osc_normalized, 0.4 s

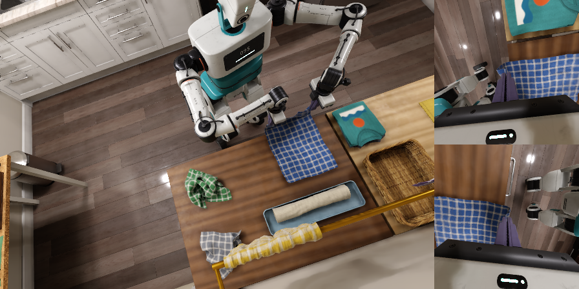R 389 -21 924, -6 1 -100, -97 25 6, 2. L 442 187 924, -6 2 -100, 97 -25 -6, 2. Base. Camera 739 -384 1976, -36 7 -93, 53 84 -14

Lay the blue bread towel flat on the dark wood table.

[0.263, -0.066, -0.101, 0.033, 0.128, 0.000, 0.95, 0.263, -0.068, -0.105, 0.024, 0.128, 0.001, 0.95, 0.000, 0.000, 0.000]
